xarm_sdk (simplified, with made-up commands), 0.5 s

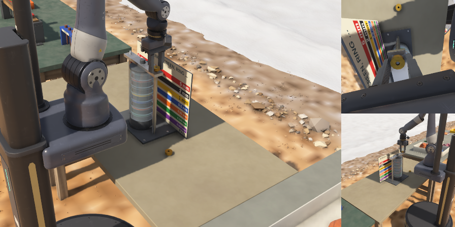R 372 60 310, 0 0 -100, -99 -14 0, 36. Base. Camera -413 -1075 975, 51 67 -53, 81 -58 5
arm.set_servo_cartesian([372.4, 60.0, 309.8, -179.8, -0.1, -81.7])
arm.set_gripper_position(280)
base.move(0.0, 0.0, 0.0)

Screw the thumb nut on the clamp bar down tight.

arm.set_servo_cartesian([371.9, 60.0, 309.8, -179.6, -0.2, -18.8])
